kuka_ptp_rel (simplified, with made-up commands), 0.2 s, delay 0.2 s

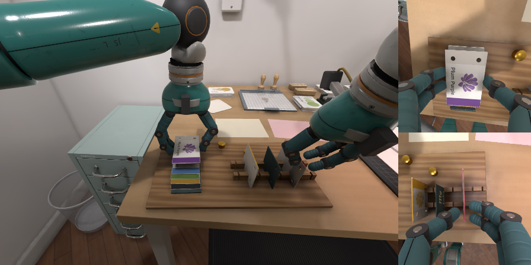R joints 59 64 -64 130 -133 82 -10, 408 -194 76, 34 0 -94, 1 -100 0, 13, tips 0 -16 146, 12 14 146, -12 14 147. L joints 70 21 -53 78 -124 98 -28, 487 21 46, -2 3 -100, 2 -100 -4, 55, tips 0 36 146, 12 -35 147, -12 -35 146. Torso joints 461. Base. Head -1 35. Camera 195 -2 285, 82 -1 -57, -2 -100 0

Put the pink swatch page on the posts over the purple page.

R: PTP_REL {A1 -0.30, A2 -0.28, A3 -0.33, A4 -0.70, A5 -0.43, A6 -0.58, A7 -0.49}
R: GRIP(0.0)
R: SET_thumb({thumb_x 0.0, thumb_y 3.8, thumb_z 0.0})
R: SET_index({index_x 0.0, index_y -3.8, index_z 0.1})
R: SET_middle({middle_x 0.0, middle_y -2.9, middle_z 0.3})
L: PTP_REL {A1 -0.71, A2 -0.51, A3 0.61, A4 -0.52, A5 -1.01, A6 0.01, A7 -0.64}
L: GRIP(39.7)
